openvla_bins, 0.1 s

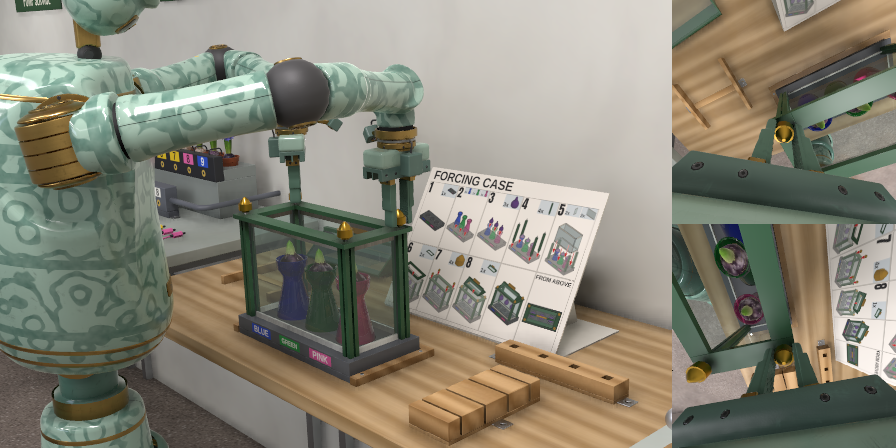R 105 -10 1456, 5 97 25, 77 -20 61, 25. L -78 -57 1677, 5 97 24, 2 24 -97, 23. Base. Camera 600, -5 -97 -24

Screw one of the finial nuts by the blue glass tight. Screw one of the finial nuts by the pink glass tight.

128 128 128 129 169 139 43 128 128 128 130 169 138 40 128 128 128
